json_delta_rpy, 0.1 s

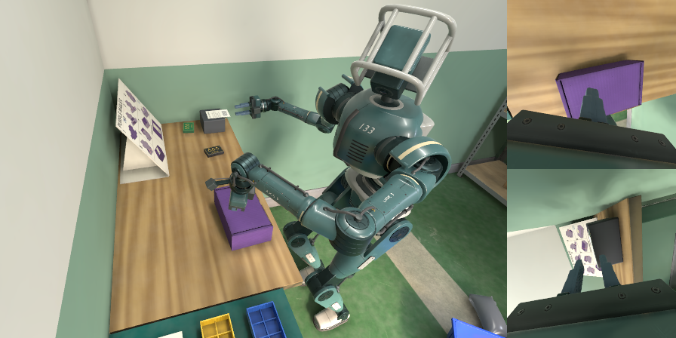R 333 -656 85, 100 0 -9, -9 1 -100, 30. L 521 60 144, 6 -26 -96, -32 -92 23, 0. Base. Camera 686 692 832, -25 -73 -63, -96 28 6

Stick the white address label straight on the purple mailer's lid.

{"right": {"position": {"x": 8.3, "y": 1.2, "z": -1.7}}}
